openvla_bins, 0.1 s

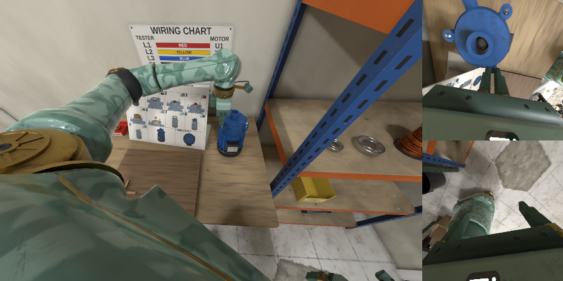R 351 454 410, 1 65 76, 73 52 -44, 110. L 43 -78 563, 0 65 76, -3 76 -65, 9. Base. Head 36 50. Camera 593, 0 -64 -77

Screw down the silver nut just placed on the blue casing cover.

128 128 128 128 128 128 255 128 128 128 128 128 127 56 128 128 128 128 128
